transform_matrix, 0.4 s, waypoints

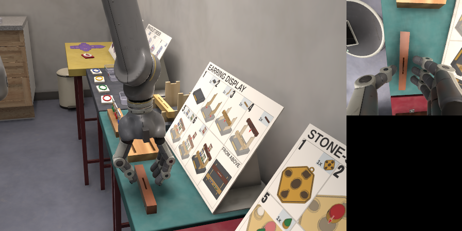R 444 -220 856, 7 -1 -100, 97 -23 7, 37, tips 0 -31 176, 30 30 178, 0 29 178, -30 29 178. Base. Camera 127 -923 1338, 45 81 -38, 88 -47 4
matrix: 0.232 0.970 0.067 0.444 0.973 -0.232 -0.013 -0.220 0.003 0.068 -0.998 0.856; gripper: 0.037; thumb: 0.000 -0.031 0.176; index: 0.030 0.030 0.178; middle: 0.000 0.029 0.178; ring: -0.030 0.029 0.178
base: 0.000 0.000 0.000

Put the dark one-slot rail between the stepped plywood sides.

matrix: 0.232 0.970 0.067 0.444 0.973 -0.232 -0.012 -0.219 0.003 0.068 -0.998 0.828; gripper: 0.038; middle: 0.000 0.030 0.178; ring: -0.030 0.030 0.178
